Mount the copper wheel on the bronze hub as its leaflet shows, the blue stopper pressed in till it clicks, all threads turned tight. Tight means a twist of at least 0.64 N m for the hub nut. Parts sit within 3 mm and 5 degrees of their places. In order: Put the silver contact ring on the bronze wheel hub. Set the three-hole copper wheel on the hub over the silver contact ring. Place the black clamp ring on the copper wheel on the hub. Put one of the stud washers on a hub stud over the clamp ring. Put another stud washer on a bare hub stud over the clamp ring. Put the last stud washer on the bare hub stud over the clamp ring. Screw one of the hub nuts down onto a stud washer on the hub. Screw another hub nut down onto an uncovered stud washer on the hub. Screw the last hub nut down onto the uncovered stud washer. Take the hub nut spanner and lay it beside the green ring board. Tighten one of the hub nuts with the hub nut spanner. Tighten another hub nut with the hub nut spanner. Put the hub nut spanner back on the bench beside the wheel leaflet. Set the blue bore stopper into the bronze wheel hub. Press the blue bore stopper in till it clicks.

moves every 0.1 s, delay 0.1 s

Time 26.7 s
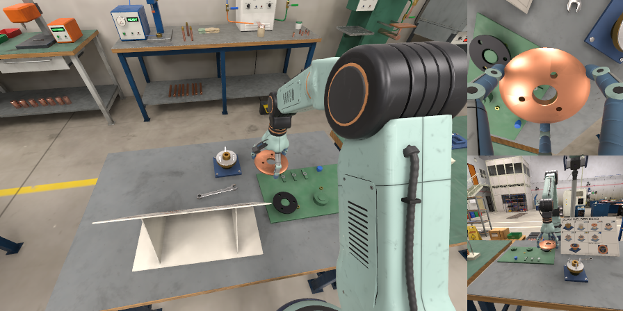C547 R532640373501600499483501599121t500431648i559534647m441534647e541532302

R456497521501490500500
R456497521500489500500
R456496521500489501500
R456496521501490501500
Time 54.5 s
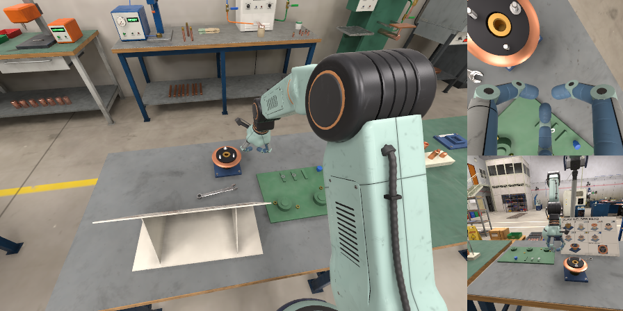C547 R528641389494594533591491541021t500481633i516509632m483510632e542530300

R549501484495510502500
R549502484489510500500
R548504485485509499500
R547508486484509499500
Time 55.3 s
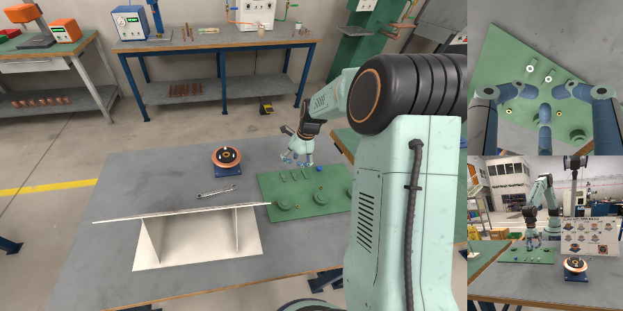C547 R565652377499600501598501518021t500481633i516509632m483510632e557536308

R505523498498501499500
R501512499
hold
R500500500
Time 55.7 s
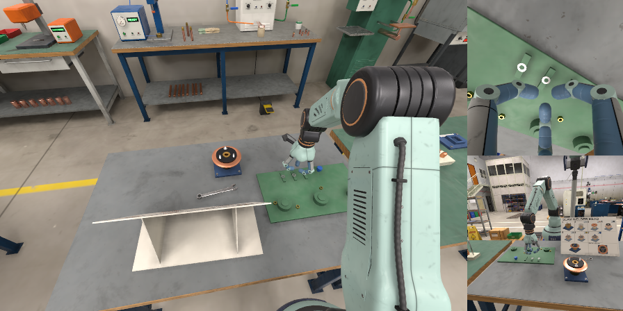C547 R566658376500600500599500517021t500481633i516509632m483510632e558540311

hold
R500501500
R500508500
R500516500
R500521501
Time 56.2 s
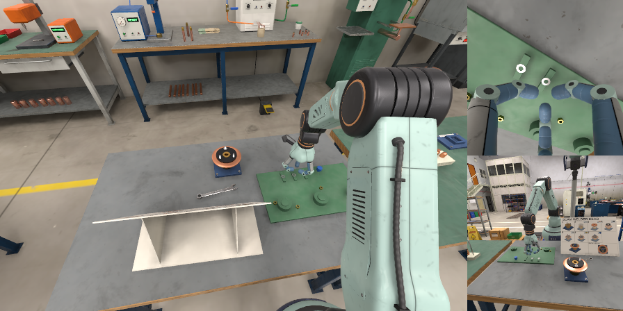C547 R567662376500600500598500517021t500481633i516509632m483510632e558541312

R500521501
R500518500
R500513500
R500508500
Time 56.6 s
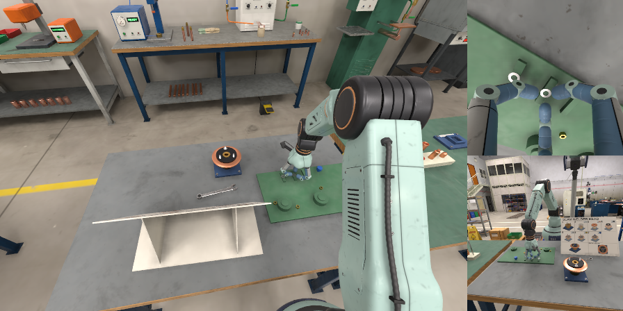C547 R567669377500600500598500517021t500481633i516509632m483510632e558546316

hold
Rm500500501
hold
Rt500506500i497498501m503498501
Rt500505500
Rt500505500i496498501m504498501
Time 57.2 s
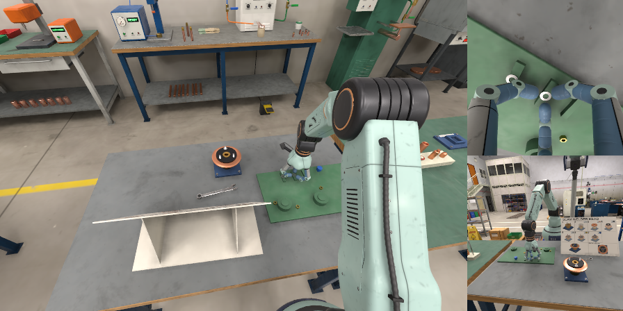C547 R567670377500600500598500517017t500484633i515508632m485508632e558546316

Rt500504500i496498501m504498501
Rt500504500i496498501m504498501
Rt500505500i496498501m504498501
Rt500501499i498499499m502499499
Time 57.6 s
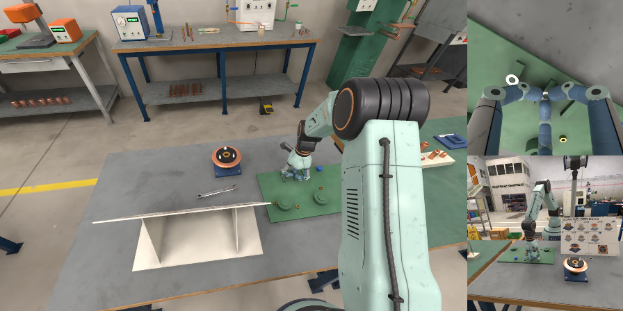C547 R567670377500600500598500517010t500488633i511507633m488507633e558546316

Rt500503497i496497496m505497496
hold
hold
hold
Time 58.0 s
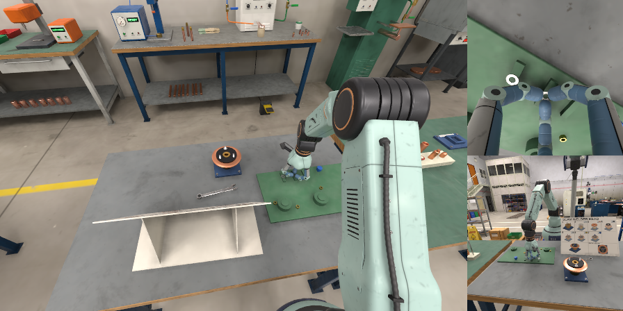C547 R567670377500600500598500517010t500488633i512507632m488507632e558546316

R500490500
R499477500
R496462500502499500500
R490455501503498501500
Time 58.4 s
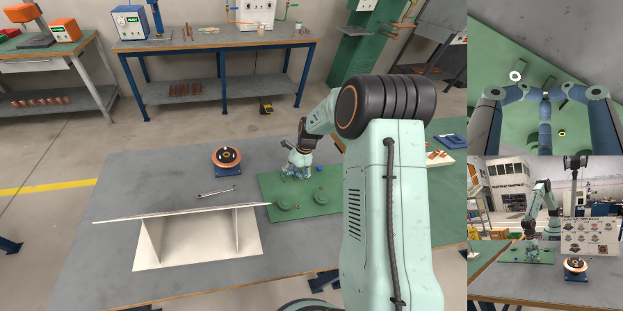C547 R566663377500600500598500517010t500488633i512507632m488507633e557540311

R478455502506496501500
R466461504510494501500
R456472505513492502500
R449484505515491502500
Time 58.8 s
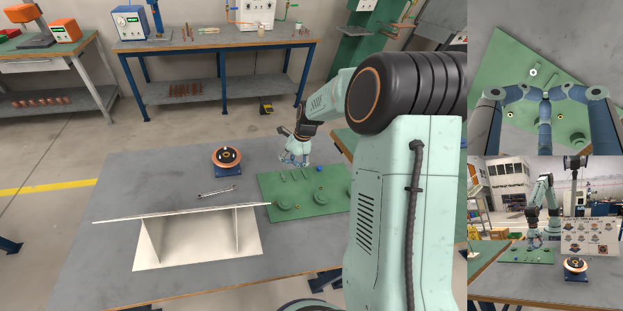C547 R555645378498599513597499525010t500488633i512507632m488507633e551529300

R447493506514490501500
R446496506512490500500
R446498507507490499500
R445500508502490498500
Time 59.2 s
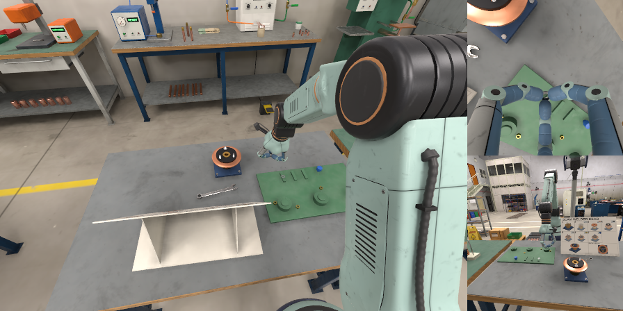C547 R531641381495595531592493538009t500488633i512507632m488507632e543527296

R445502508496490497500
R446502508491491496500
R445503509488490496500
R446504510486490496500
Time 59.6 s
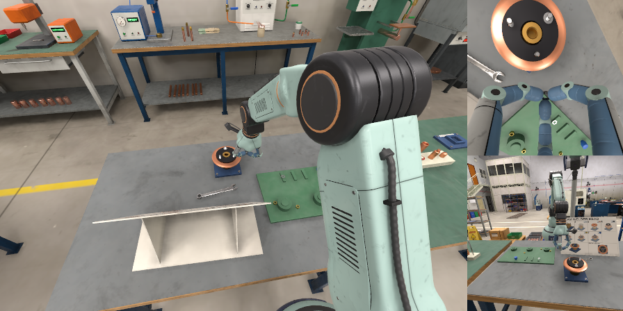C547 R508642385496598522585492552009t500488633i512507632m488507632e531535303

R450506509485491496500
R457509507487492497500
R473514504492495499500t500502498i495498497
R490516502497498500500
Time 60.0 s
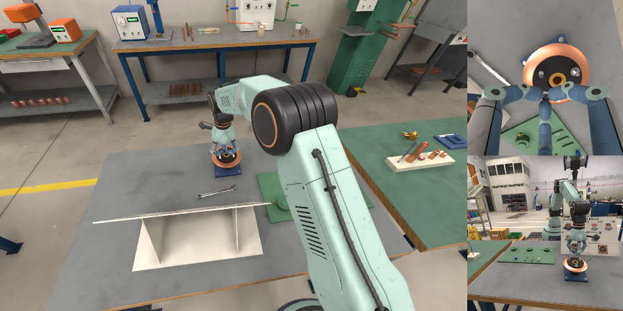C547 R487645387500600501577499563009t500488633i512507632m488507632e521552313

R499511501
R500504500500500501500
hold
hold
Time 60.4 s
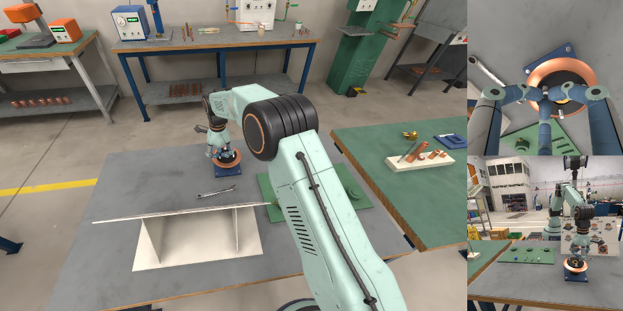C547 R486649387500600500577500564009t500488632i511506632m488506632e520554315

R500503500
R500506501
R500505501
hold
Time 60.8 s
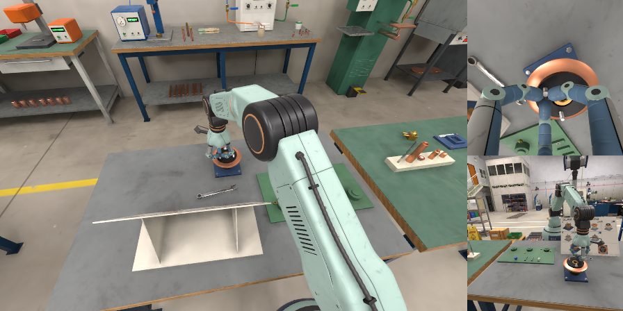C547 R486651388500600500577500564009t500488632i511506632m488506632e520554315

hold
R500505500
R500508500
R500506500
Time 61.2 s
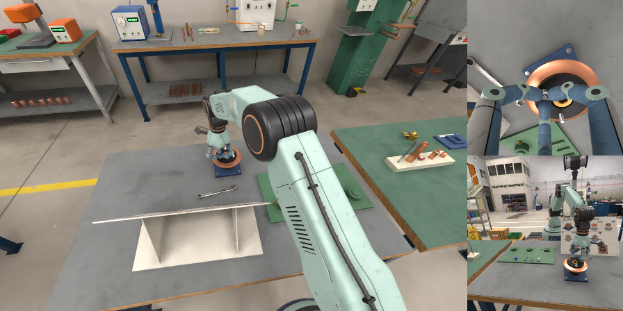C547 R486652388500600500577500564010t500488632i511506632m488506632e520555316

hold
hold
Rt500502499i496499498m504499497
Rt500501500i499500499m502500499
Rt500499500i501501500m499501500
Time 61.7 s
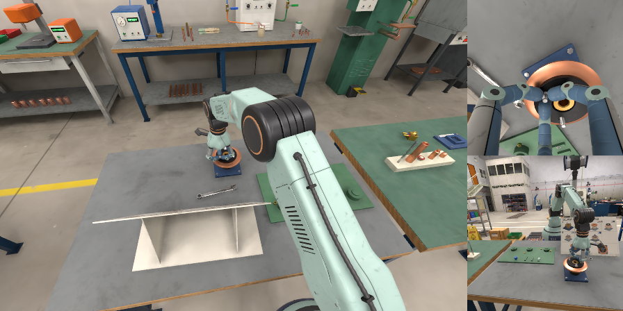C547 R486653388500600500577500564010t500488632i511507632m488506632e520555316

Rt500496500i503502500m497502500
Rt500494500i505503500m495503500
Rt500494500
hold
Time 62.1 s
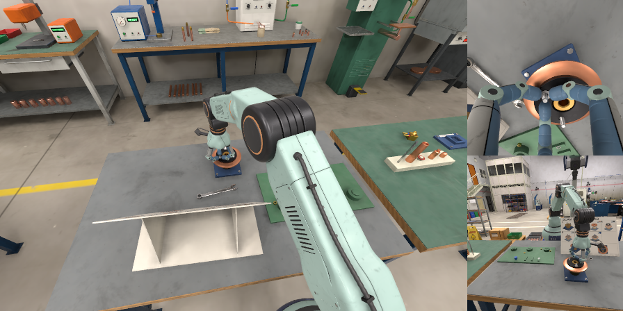C547 R486653388500600500577500564018t500483633i515509632m485508632e520555316

hold
hold
hold
R501490500
R503480499501501500500
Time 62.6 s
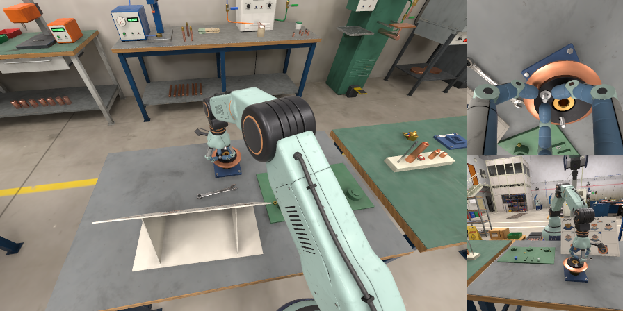C547 R486653387500600500577500564022t500481632i516510632m483509632e520554315

R514477497505503501500
R527478494509505502500
R539485491513508504500
R547492489516510505500
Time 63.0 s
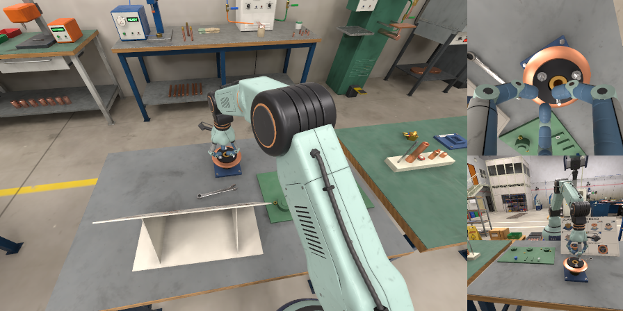C547 R494643386497599510581496559022t500481632i516510632m483509632e528540307

R551496488515511506500
R552497488512511506500
R551499489506511504500
R550500490499511502500
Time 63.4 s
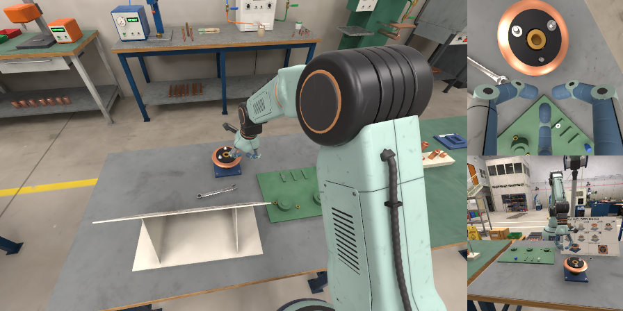C547 R516641382492595531590493544022t500481632i516510632m483509633e539527296

R551502491492511501500
R551504492487511500500
R550508492484511498500
R547513492483510497500
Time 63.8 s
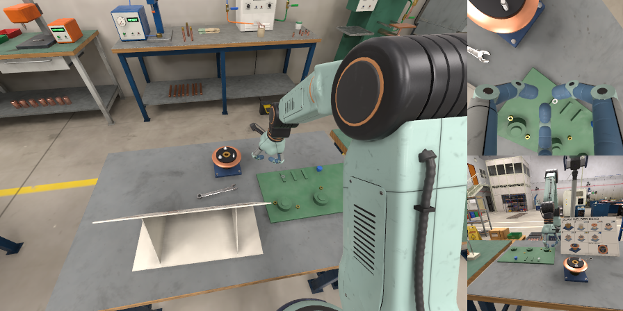C547 R539643378495598519596499528022t500481632i516510632m483509633e547528299

R538523494486508497500
R527533496490506498500
R515532498494504498500
R505523499
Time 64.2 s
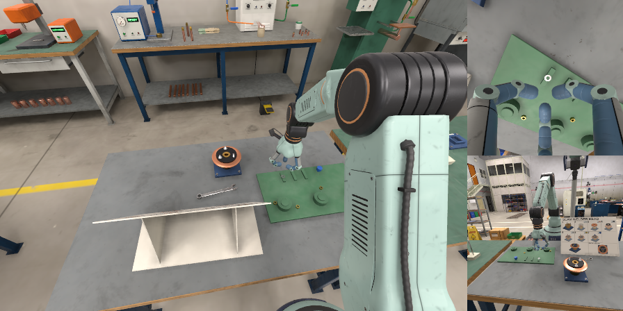C547 R553654374499600501598501518022t500481632i516510632m483509633e552536308

R501512500
R500504500500500500500
hold
hold
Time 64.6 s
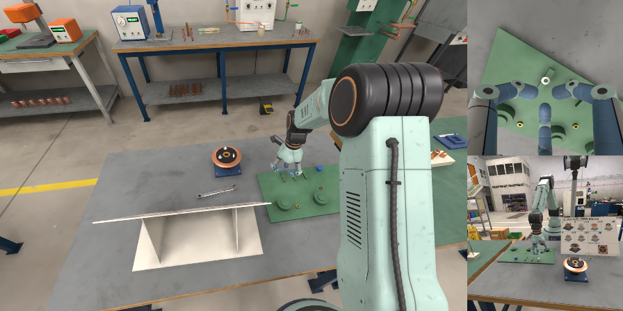C547 R554658375500600500599500517022t500481632i516510632m483509633e552538310

R500508500
R500516500
R500520501
R500520501
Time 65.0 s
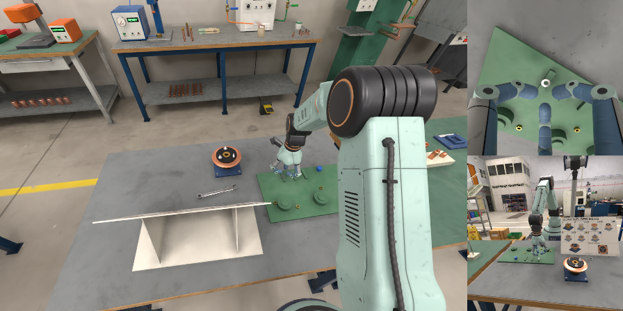C547 R554663375500600500599500517022t500481632i516510632m483509633e552541312

R500518500
R500513500
R500507500
hold
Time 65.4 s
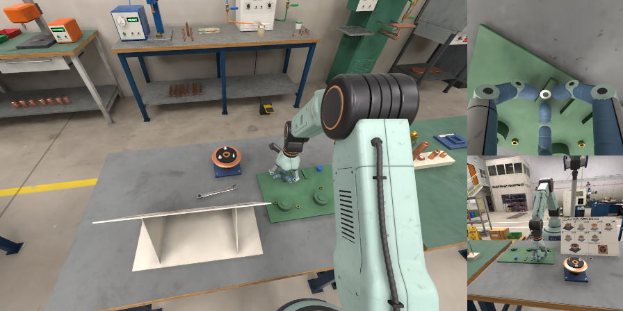C547 R554670375500600500599500517022t500481632i516510632m483509632e552544315

hold
Rt500505500i496498500m504498500
hold
Rt500505500i496498500
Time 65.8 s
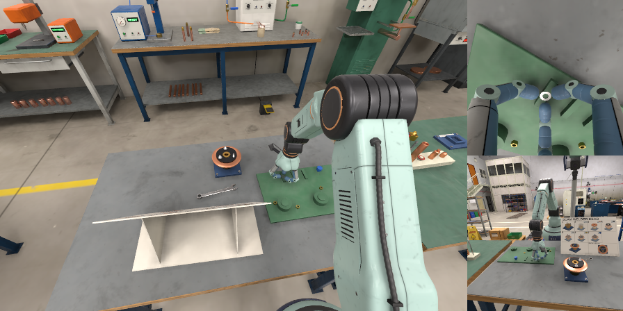C547 R554670375500600500599500517016t500484632i514508632m486508632e552544315

Rt500504500i496498500m504498500
Rt500504500i496498500
Rt500504500i496497500m504498500
Rt500500499i500499500m500499500
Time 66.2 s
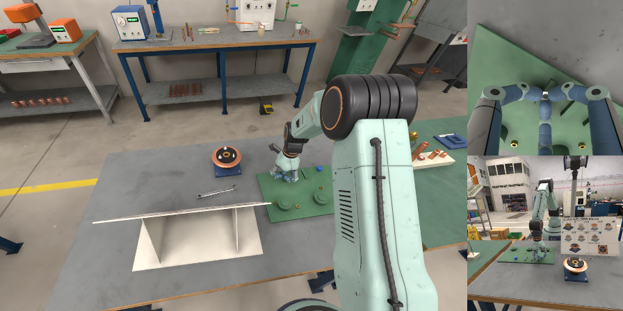C547 R554670375500600500599500517010t500488633i511507633m488507633e552544315

Rt500502498i497498497m503498497
Rt500503497i496497496m504497496
hold
hold
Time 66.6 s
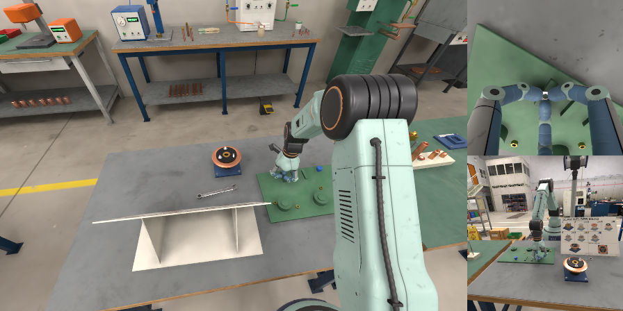C547 R554670375500600500599500517010t500487632i511507632m488507632e552544315

hold
R500489500
R500476500
R497462501501499500500
R492455502503497500500
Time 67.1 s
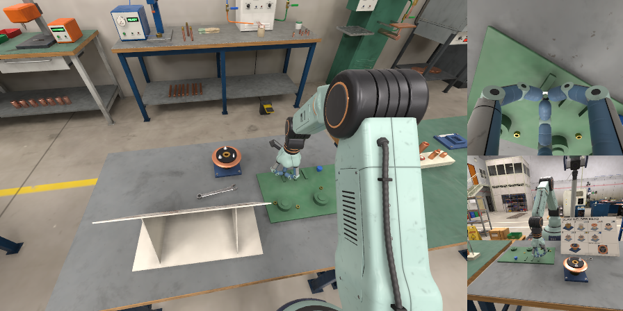C547 R554660375500600501598500517010t500487633i511507632m488507632e552539310

R481454505508494501500
R469459508512492502500
R459472510515489501500
R452484512516487500500
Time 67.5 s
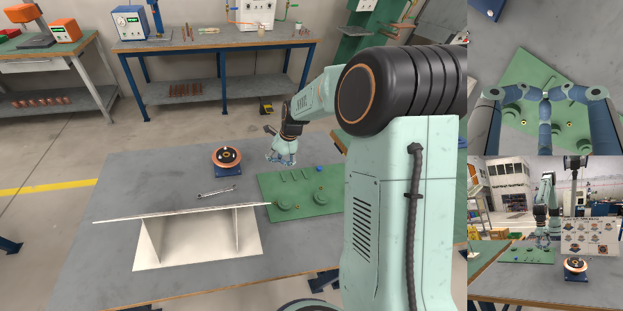C547 R541643379497598518596497529010t500487633i511507632m488506632e547529299

R448493514511486499500
R447498515504486498500
R447502517494485496500
R448505517486485495500
